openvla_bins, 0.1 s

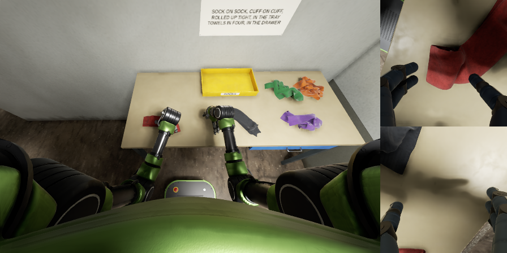R 131 -21 903, 0 45 89, 51 77 -39, 126, tips 0 -75 145, 12 74 147, -12 74 147. L -121 -8 883, -1 44 90, -42 -82 39, 80, tips 0 49 146, 12 -48 147, -12 -48 147. Base. Head 0 63. Camera 1674, 0 -45 -89

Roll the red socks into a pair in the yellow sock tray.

128 128 128 128 128 128 255 128 128 128 128 128 128 128 128 128 128 129 131 130 126 129 163 128 128 128 128 128 128 128 128 128 128 128 128 128 128
